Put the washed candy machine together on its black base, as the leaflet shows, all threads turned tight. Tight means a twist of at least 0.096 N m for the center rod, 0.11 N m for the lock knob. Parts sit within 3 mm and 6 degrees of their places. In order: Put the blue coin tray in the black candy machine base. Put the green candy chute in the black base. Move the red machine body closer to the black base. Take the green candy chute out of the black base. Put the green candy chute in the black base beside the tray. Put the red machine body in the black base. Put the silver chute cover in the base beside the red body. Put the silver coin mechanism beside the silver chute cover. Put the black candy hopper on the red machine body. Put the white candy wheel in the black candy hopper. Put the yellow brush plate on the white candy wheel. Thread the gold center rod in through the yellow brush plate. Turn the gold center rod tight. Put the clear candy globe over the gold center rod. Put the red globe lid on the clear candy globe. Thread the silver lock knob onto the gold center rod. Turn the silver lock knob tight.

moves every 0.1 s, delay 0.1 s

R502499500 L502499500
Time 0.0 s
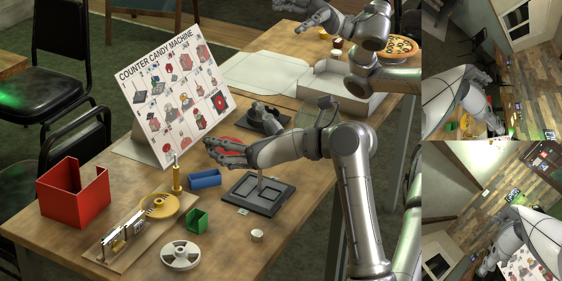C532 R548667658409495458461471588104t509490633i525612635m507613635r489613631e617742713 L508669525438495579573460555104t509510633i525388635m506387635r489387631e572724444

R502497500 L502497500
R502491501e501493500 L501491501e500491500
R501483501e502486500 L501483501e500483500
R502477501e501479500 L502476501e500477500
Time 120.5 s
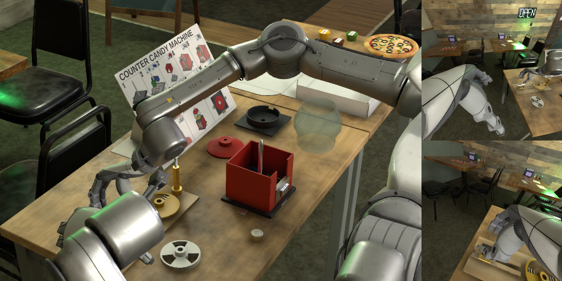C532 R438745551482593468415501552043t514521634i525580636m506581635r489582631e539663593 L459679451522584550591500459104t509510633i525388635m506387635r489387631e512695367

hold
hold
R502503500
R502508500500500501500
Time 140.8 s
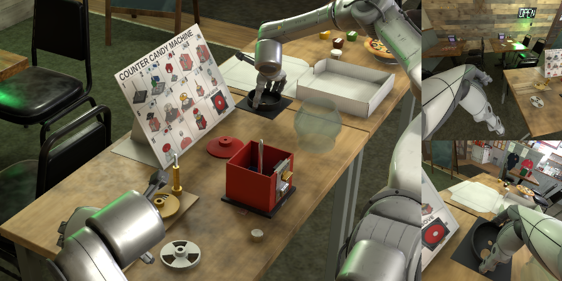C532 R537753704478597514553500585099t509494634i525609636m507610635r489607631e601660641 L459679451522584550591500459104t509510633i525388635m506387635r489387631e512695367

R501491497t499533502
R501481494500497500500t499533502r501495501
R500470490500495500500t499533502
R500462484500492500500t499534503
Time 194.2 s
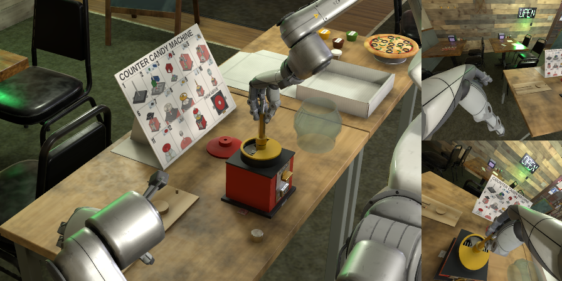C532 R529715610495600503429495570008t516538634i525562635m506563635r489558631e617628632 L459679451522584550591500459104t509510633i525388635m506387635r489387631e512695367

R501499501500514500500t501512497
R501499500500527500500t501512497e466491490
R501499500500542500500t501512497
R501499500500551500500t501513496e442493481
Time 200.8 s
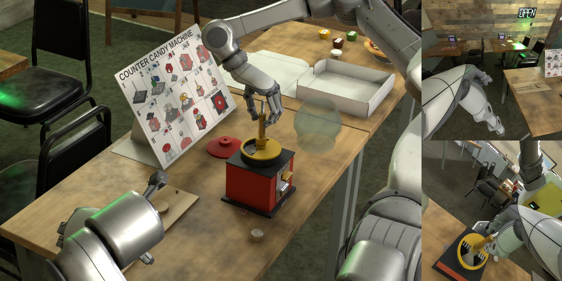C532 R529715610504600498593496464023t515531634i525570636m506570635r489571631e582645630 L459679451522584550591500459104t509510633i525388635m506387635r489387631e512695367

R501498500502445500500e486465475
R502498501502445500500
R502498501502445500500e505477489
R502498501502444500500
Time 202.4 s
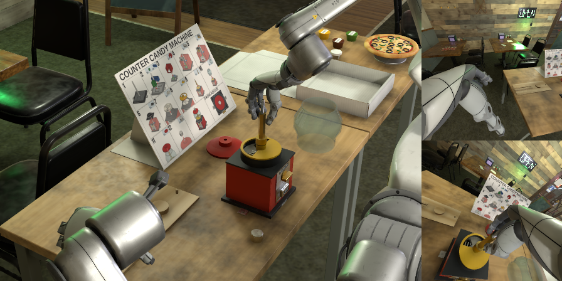C532 R529715610495600503431495572023t515531634i525570636m506570635r489571631e616627632 L459679451522584550591500459104t509510633i525388635m506387635r489387631e512695367

hold
R502499500500500500500
Rt501503500i500496500m500497500r500497500
Rt501505500i500495500m500496500r500495500
Ri500494500m500495500
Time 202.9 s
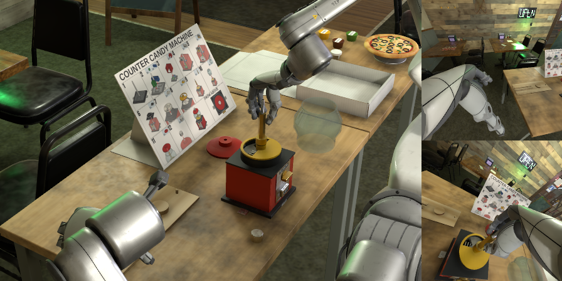C532 R529715610495600503431495573020t516532634i525569636m506569635r489569631e616627632 L459679451522584550591500459104t509510633i525388635m506387635r489387631e512695367

Rt501504500i500494500m500495500r500495500
Rt501504500i500494500m500495500r500495500
Ri500499499m500498500r500495500
Rt500503499i500497499r500494500
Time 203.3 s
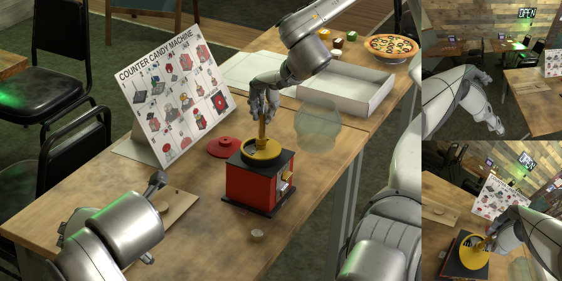C532 R529715610495600503431495573011t516536635i525563636m506564636r489563631e616627632 L459679451522584550591500459104t509510633i525388635m506387635r489387631e512695367

Rt501510496i499493497m500498498
Rt501516494i498489496m500495497
Rt501517494i498489496
R501499501500505500500t501516494m500495498
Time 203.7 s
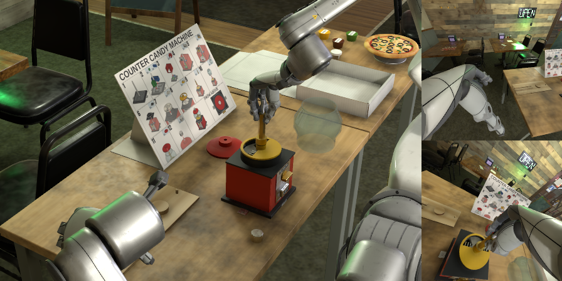C532 R529715610495600503431495573008t517538634i525562635m506564635r489558631e616627632 L459679451522584550591500459104t509510633i525388635m506387635r489387631e512695367

R501499501500514500500t501516494
R501499501500527500500t501516494
R501499501500541500500t501516494e451493486
R500499501500551500500t501516494
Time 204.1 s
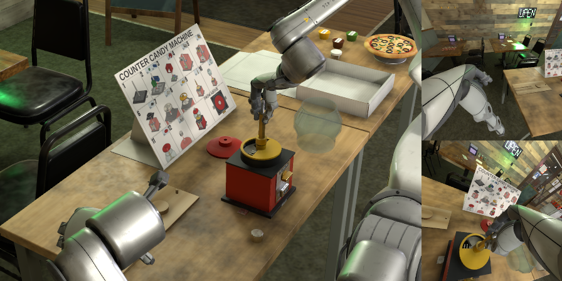C532 R529715610496600503455495589008t517538633i525562635m507563635r489558631e609626630 L459679451522584550591500459104t509510633i525388635m506387635r489387631e512695367

R501499501500554500500t501516495e445500481
R501499501500555499500t501517495
R502499501500555499500t501517495
R502500501500555499500t501517494i498491497e468514491
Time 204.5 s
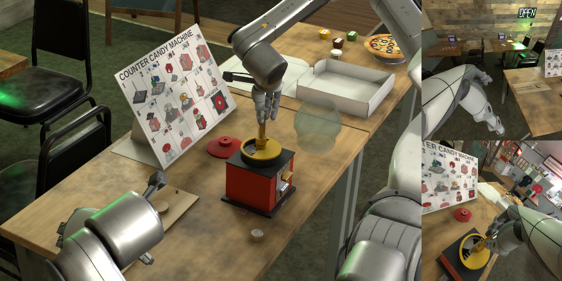C532 R529715610500600505533495594008t517538634i525561635m507563635r489558631e587626623 L458679451522584550591500459104t509510633i525388635m506387635r489387631e512695367

R502500501500555500500t501517494
R502500501500555500500t501517494
R503500501499555500500t501516494
R503500501499554500500t501516494e496519508
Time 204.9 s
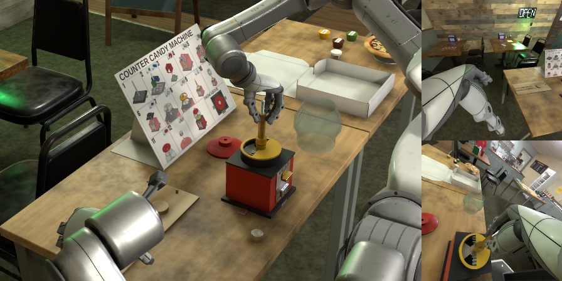C532 R529715610503600504591495540008t517538634i525562635m507563635r489558631e577632621 L459679451522584550591500459104t509510633i525388635m506387635r489387631e512695367

R503500501499555500500t501516494
R503500501499555500500t501517494
R503500501499555501500t501517494e520512516
R503500501499555501500t501517494
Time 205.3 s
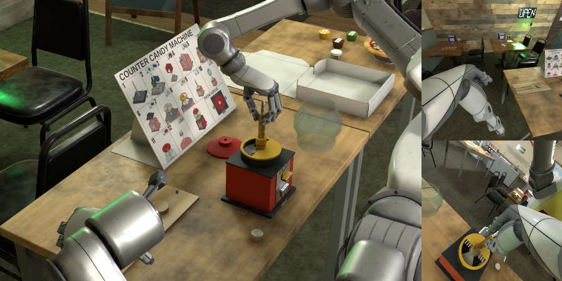C532 R529715610505600500588495452008t517538634i525561635m507563635r489558631e581640628 L459679451522584550591500459104t509510633i525388635m506387635r489387631e512695367

R503499500499555501500t501517494
R503499500499555501500t501517494e541503517
R503500500499556501500t501517494
R503499500499555501500t501517494
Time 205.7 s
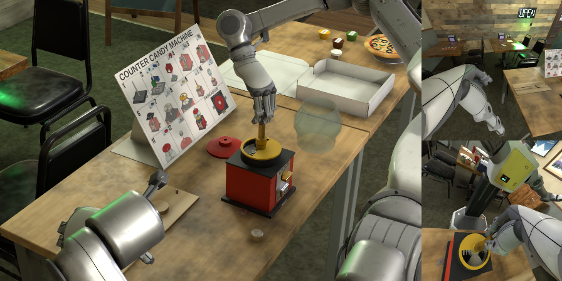C532 R529715610504600497535496406008t517538634i525561635m507563635r489558631e593641633 L459679451522584550591500459104t509510633i525388635m506387635r489387631e512696367

R503499500499555502500t501517494e555497510
R503500500499556502500t501517494
R503500500499556502500t501517494
R503500500499555502500t501517494e550497499
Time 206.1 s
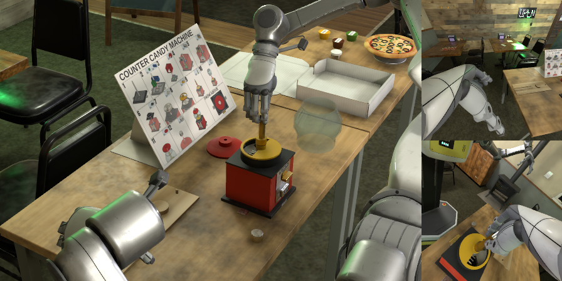C532 R529715610500600496455496411008t517538634i525561635m506563635r489558631e616639638 L459679451522584550591500459104t509510633i525388635m506387635r489387631e512695367

R502500499500554502500t501516494e540494496
R502499499499547502500t500516494
R501499499499534502500t500516494e511484492
R501499500500520501500t500516494
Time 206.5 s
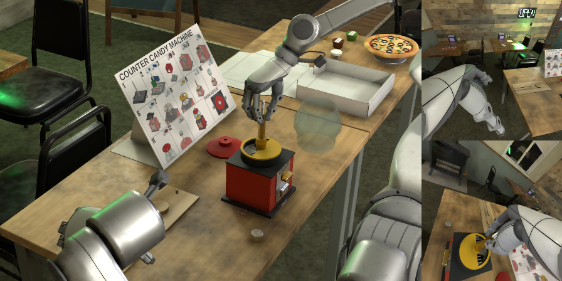C532 R530715610496600496407495463008t517539633i525562635m506564635r489558631e632635636 L459679451522584550591500459104t509510633i525388635m506387635r489387631e512695367

R501499500500509501500t500516494
Rt500516494
Rt500516494
Rt500516494
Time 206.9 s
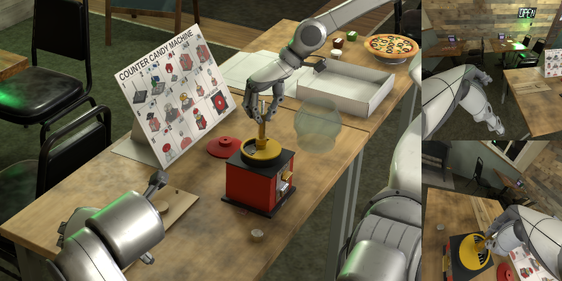C532 R530715610495600497403495475008t517539633i525562635m506564635r489558631e633632634 L459679451522584550591500459104t509510633i525388635m506387635r489387631e512695367

Rt500508497i499495498m500498499
Rt500500501i500499500m500499500
Rt500499500i500501500m500501500r500501500
Rm500501500
Rt500500499i500501500m500502500r500502500
Rt500499500i500501500r500502500
Rt499496500i500506500m500505500r500506500
Rt499494500i499509499m500505500r500508500
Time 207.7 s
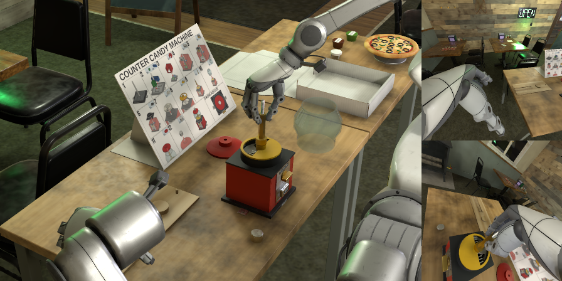C532 R529715610495600497403494475013t516536634i525564636m506566635r489560631e633632634 L459679451522584550591500459104t509510633i525388635m506387635r489387631e512695367

Rt499496500i500507499r500509500
Ri500502500m500501500r500507500
R502499500500495500500
R502499500500486500500
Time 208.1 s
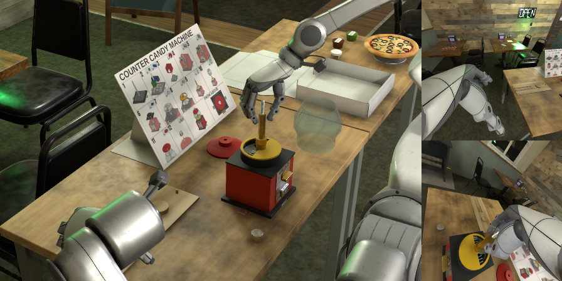C532 R529715610495600497404495474024t515531634i525571635m506570635r489570631e633632634 L459679451522584550591500459104t509510633i525388635m506387635r489387631e512695367

R501500501500473500500
R501500501500459500500
R501500501500450500500
R500500500500446500500
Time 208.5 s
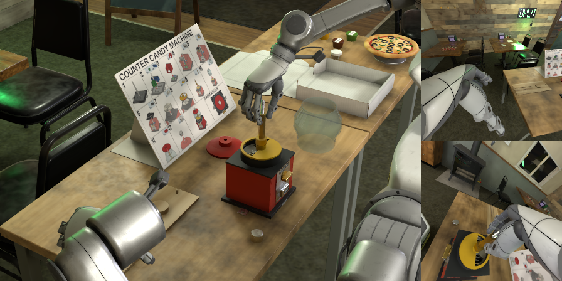C532 R530715610497600496426495433023t515531634i525570635m506570635r489571631e631641638 L459679451522584550591500459104t509510633i525388635m506387635r489387631e512695367

R500499499500445500500e448512503
R500499499500444499500
R500499500500445499500
R500500500500445499500e441503489
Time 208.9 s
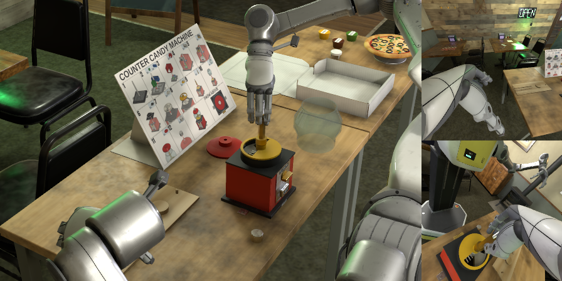C532 R530715610500600495499495400023t515531634i525570635m506570635r489571631e612647640 L459679451522584550591500459104t509510633i525388635m506387635r489387631e512695367

R501500499501445499500
R501499499502444499500
R500499499502445499500
R500499499502445499500e461492480
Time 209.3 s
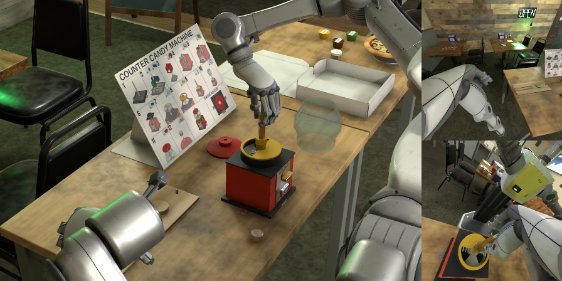C532 R530715610503600496572495431023t515531634i525570635m506570635r489571631e590648635 L459679451522584550591500459104t509510633i525388635m506387635r489387631e512695367

R500499499502444499500e466475474
R501498500503445499500e474466472
R502498500503445500500
R501498500502445500500e492471480
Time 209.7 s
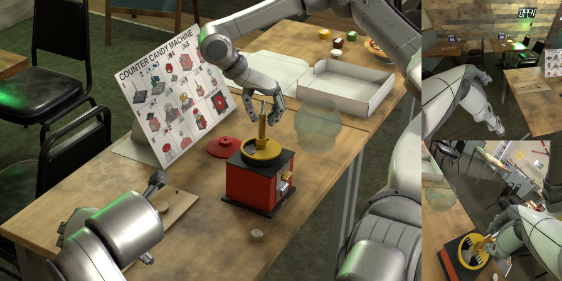C532 R529715610504600501600496505023t515531634i525570635m506570635r489571631e578639625 L459679451522584550591500459104t509510633i525388635m506387635r489387631e512695367

R501499501501445500500e498469482
R502498500502445500500
R502498500502445500500
R501498500501444501500
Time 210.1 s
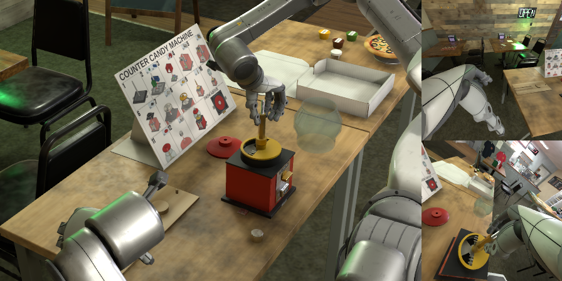C532 R529715610502600504564496577023t515531634i525570635m506570635r489571631e579628620 L459679451522584550591500459104t509510633i525388635m506387635r489387631e512695367

R502499500501445501500
R502499500501445501500
R502498501501445501500
R502498500500445501500
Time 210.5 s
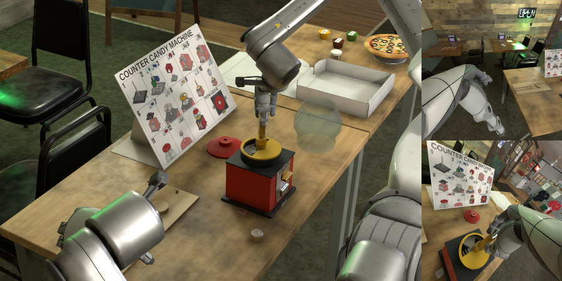C532 R529716610498600504487495599023t515531634i525570635m506570635r489571631e593624624 L459679451522584550591500459104t509510633i525388635m506387635r489387631e512695367

R502498500500453501500
R502498501500465501500e541506510
R501498500500479502500
R501499499500491502500
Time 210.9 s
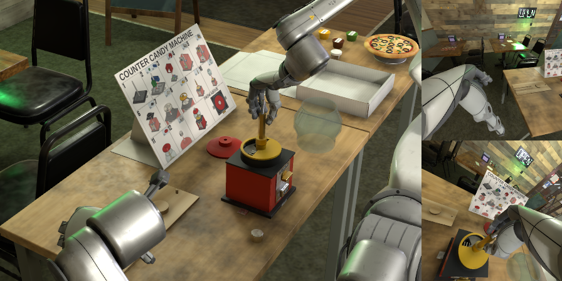C532 R529715610496600503431495572023t515531634i525570635m506570635r489571631e615627632 L459679451522584550591500459104t509510633i525388635m506387635r489387631e512695367

R501499500
hold
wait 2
Ri500498500m500499500r500498500
Rt501504500i500495500m500496500r500495500
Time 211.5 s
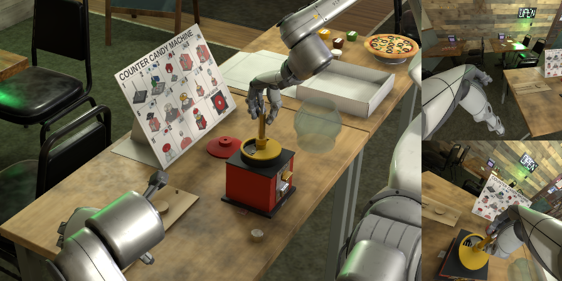C532 R529715610495600503430494571023t515531634i525570635m506570635r489571631e617627632 L459679451522584550591500459104t509510633i525388635m506387635r489387631e512695367

Ri500495500
Ri500495500m500496500r500495500
Rt500503501i500495500m500496500r500495500
Ri500494500m500496501r500495500
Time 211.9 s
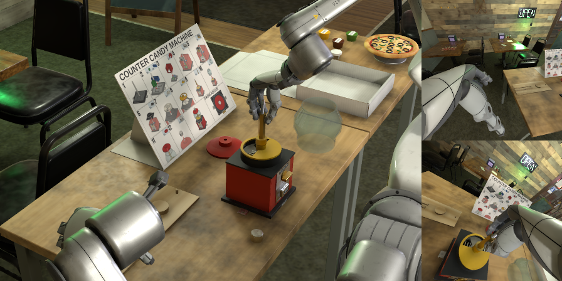C532 R529715610495600503430494571015t516535634i525565636m506566635r489566631e617627632 L459679451522584550591500459104t509510633i525388635m506387635r489387631e512695367

Rt501503500i500500499m500495500r500495500
Rt500501500m500495500r500495500
Rt501505499i499495499m500499499r500494500
Rt501510497i499490498m500498498
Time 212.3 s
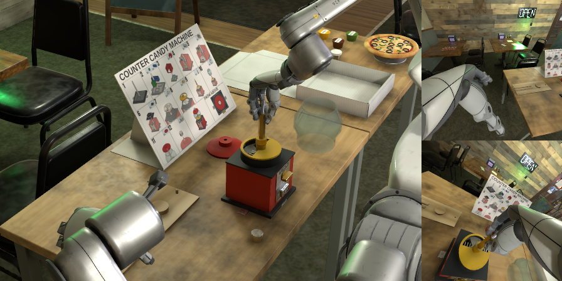C532 R529715610495600503430494571011t516536635i525564635m506562636r489560631e617627632 L459679451522584550591500459104t509510633i525388635m506387635r489387631e512695367

Rt501515495i498488497m500497498
Rt501514495
R501500500500501500500t501513496
R501500500500509500500t501513496m500496498
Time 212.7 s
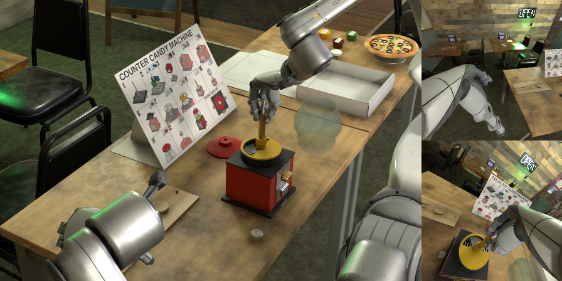C532 R529715610495600503430494571008t516538634i525562636m507562635r489555631e617627632 L459679451522584550591500459104t509510633i525388635m506387635r489387631e512695367

R501500500500520500500t501513496
R501500500499534500500t501515495i498489496
R501500500499547500500t501517495i498488496e445492482
R501500500500554499500t501518493i498487495m500495498
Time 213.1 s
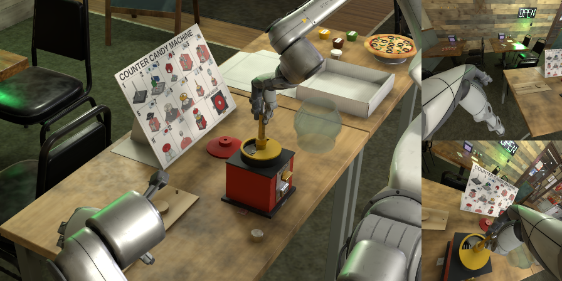C532 R529715610495600503461496592008t516538634i525562636m507562635r489555631e607625630 L459679451522584550591500459104t509510633i525388635m506387635r489387631e512695367

R501500500501555499500t501519493
R501500501500555499500t501518493
R501500501500555499500t501518494e462512489
R501500501500555499500t501519494
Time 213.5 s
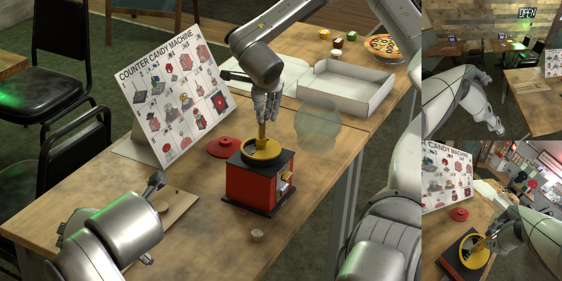C532 R529715610500600505540496591007t516538634i526561636m507561635r489555631e586626623 L458679451522584550591500459104t509510633i525388635m506387635r489387631e512695367

R502500501500555500500t501519494
R502500501500555500500t501519494e486519502
R502500501499555500500t501519493
R502500501499555500500t501519493
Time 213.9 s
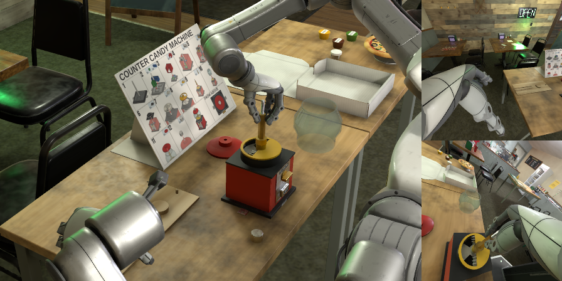C532 R529715610504600504594495533007t516538634i526561636m507561635r489555631e577633621 L459679451522584550591500459104t509510633i525388635m506387635r489387631e512695367

R502500502499555500500t501519493e506516512
R503500502500555500500t501519493
R503500501500555501500t501519493
R503500501499555501500t501519493
